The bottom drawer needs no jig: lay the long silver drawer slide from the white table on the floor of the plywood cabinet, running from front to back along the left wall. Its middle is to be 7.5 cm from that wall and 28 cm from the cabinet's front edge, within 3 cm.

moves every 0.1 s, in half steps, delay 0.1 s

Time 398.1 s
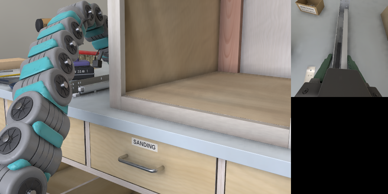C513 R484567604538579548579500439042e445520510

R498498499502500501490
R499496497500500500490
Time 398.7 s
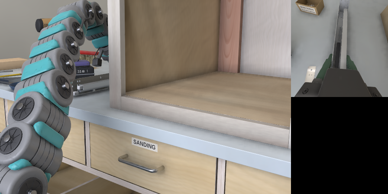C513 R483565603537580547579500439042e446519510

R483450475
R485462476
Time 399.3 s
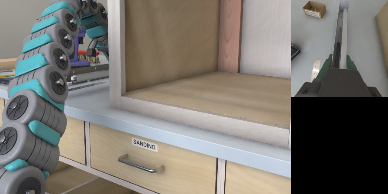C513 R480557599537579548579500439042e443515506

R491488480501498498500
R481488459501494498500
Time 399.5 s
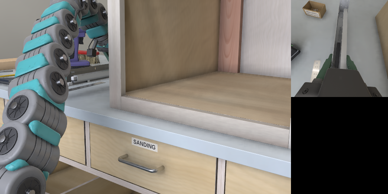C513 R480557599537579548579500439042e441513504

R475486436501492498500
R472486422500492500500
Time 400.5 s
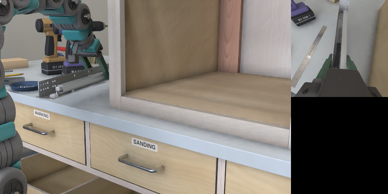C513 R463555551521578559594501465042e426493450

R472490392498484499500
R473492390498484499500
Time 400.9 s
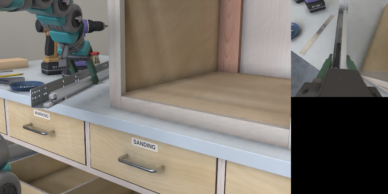C513 R456555528512578561598500480042e428493425

R486490389498484499500
R492490387498486499500
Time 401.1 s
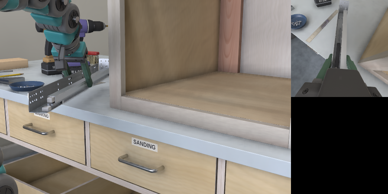C513 R454554516507579561599500488042e430494412

R501490388500486500500
R508488388500488500500
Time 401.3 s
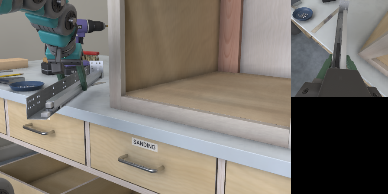C513 R453554504504579562600500494042e432497400

R517490389500490500500
R524492389498490499500
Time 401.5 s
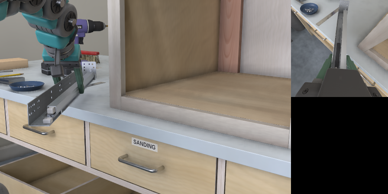C513 R453553492500579562600500500042e433501388

R533492393500490500500
R542490394500492500500
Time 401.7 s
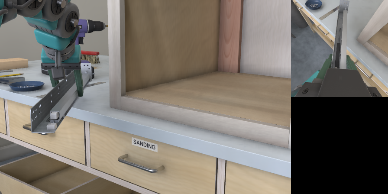C513 R455553483498579562600500504042e434503383

R548492396500496500500
R556492398500498500500
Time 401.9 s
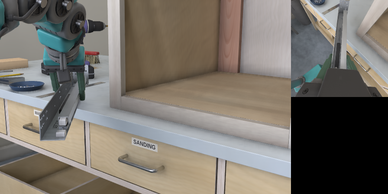C513 R459553469494578562599500510042e438513370

R561494402497498501500e519536453
R566494405497498501500e501512469
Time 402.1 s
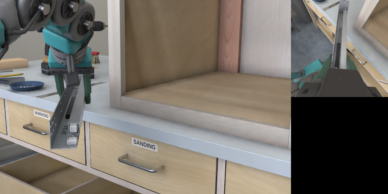C513 R465552458493578562599499513042e441517365

R569494411499500502500e486494484
R573492421500502500500e490484493
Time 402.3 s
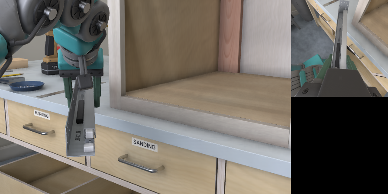C513 R471552448491579561599499515042e440517363

R571494434e507484497
R571494449499506502500e522486500
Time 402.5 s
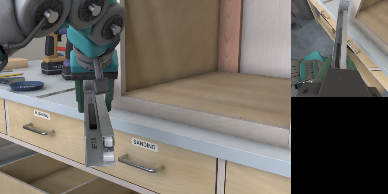C513 R478551440491578561599499516042e441516362

R567496467499508502500e531488503
R563494484500510500500e532490506
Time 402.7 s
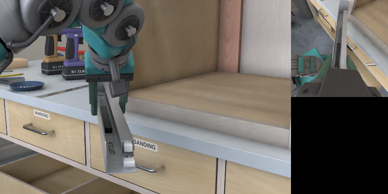C513 R484551436491579561599500516042e443515362

R558496502500510500500e531486515
R555496514500510500500
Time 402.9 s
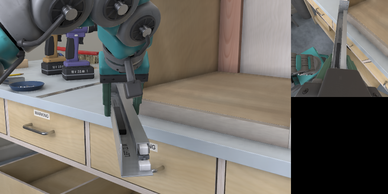C513 R492551434493579561599499512042e448514364

R553494529499514502500
R549494546501518503500
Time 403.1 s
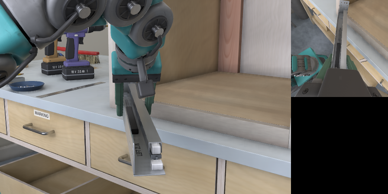C513 R497551437496579561600499508042e451512367

R544496564501522503500
R537494579501526503500
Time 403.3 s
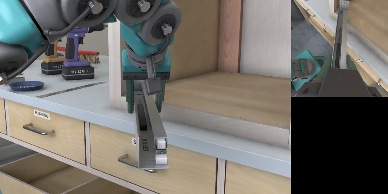C513 R502551443500579562600500501042e453510372

R531494592501530503500
R526494600502530504500
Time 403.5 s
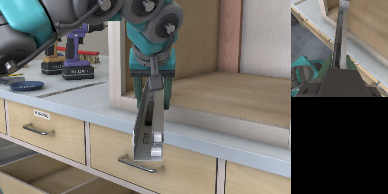C513 R506551453505579561600501490042e453506379

R524496603502530504500
R523496605502528504500
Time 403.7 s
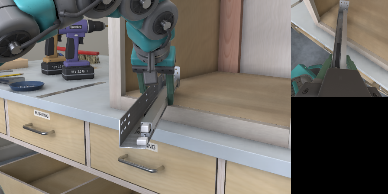C513 R508552464512579560598502478042e452501388

R524494603502526504500
R525494604502524504500
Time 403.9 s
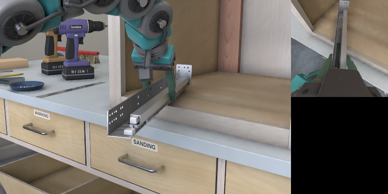C513 R511552476518579559595503468042e452497398

R530492605503522502500
R533494604502520501500
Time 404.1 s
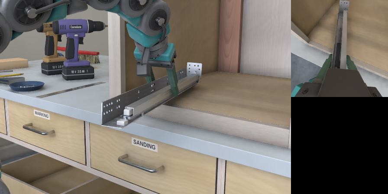C513 R513552488522579557591504459042e453495409

R536496602502518501500
R536494602503516502500
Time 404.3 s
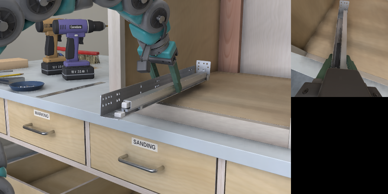C513 R517552499526579555588504452042e455493421

R541492603504516500500
R544492602503516499500
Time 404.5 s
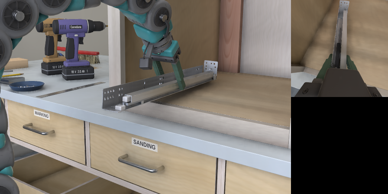C513 R521552511529579554584506447042e458493433

R545496600503514499500
R547490600506510499500
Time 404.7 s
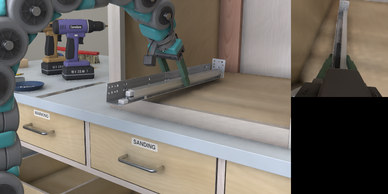C513 R525552522531580552581506442042e461493445

R549494594506510499500
R549492586504508498500
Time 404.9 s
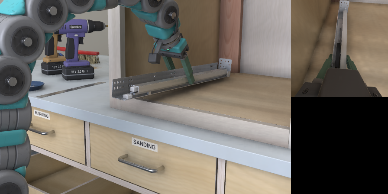C513 R530552533533579552579507439042e465496455

R543494578504506498500
R536498566504504498500
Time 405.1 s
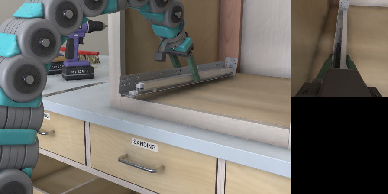C513 R535553542535579550577507437042e470498464

R528500552
R522508540501502498500
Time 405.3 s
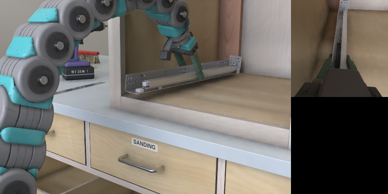C513 R539553549536579551576507436042e473501469

R515506524
R510510511
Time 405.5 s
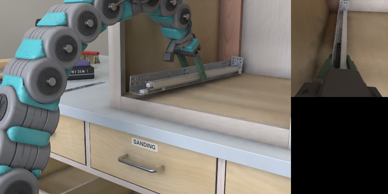C513 R540555553536579550576507435042e474502472

hold
R499498497
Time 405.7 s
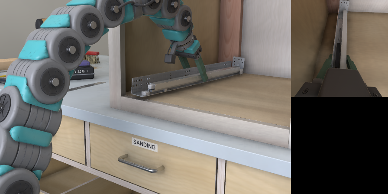C513 R541557554537578551576506435042e474503472

hold
hold
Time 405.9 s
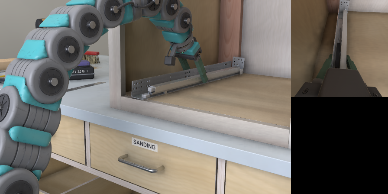C513 R541556554537578551576506435042e474503472

R501500498499500502538
hold
